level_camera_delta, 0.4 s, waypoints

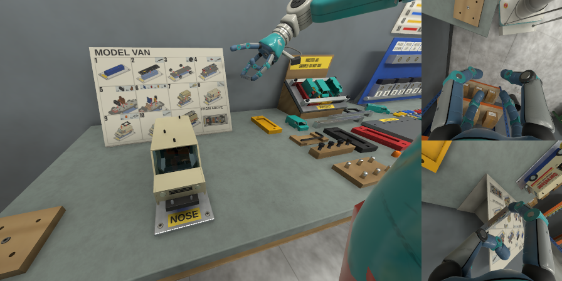R 131 62 523, -63 76 -13, -75 -64 -16, 60, tips 0 24 85, 45 0 125, 0 97 107, -41 0 127. L -392 11 -60, 0 100 0, 98 0 -19, 44, tips 0 29 123, 29 0 123, 0 -28 123, -29 0 123. Base. Head -41 32. Camera 251, 0 53 85, 100 0 0

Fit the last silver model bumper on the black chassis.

R495519454499499500501t500500500i483500498m500501499r515500498 L500500501500500500501t500500500i500500500m500499501r499500500 B500500500
